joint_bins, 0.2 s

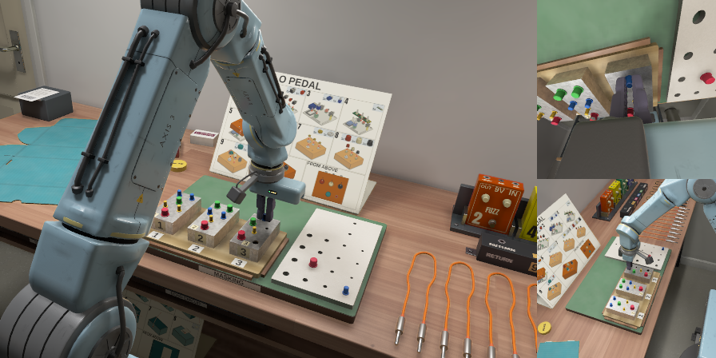R joints 5 31 0 111 -10 43 -16, 528 -36 940, 2 1 -100, -1 -100 -1, 8. Torso joints 521. Base. Camera -200 -325 1441, 82 32 -47, 39 -92 6

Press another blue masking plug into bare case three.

128 128 128 129 128 128 128 0 128 128 128 128
